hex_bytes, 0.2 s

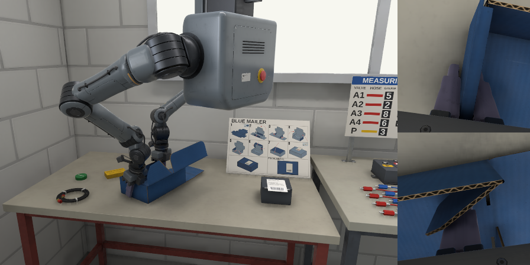R -179 563 1343, 0 100 0, 60 0 80, 0. L -293 578 1163, -28 93 22, 59 -1 81, 14. Base. Camera 599, 0 26 97, 100 0 0

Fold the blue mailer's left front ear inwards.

8D27287FB800800800FFB800800800800800800E1A800800800
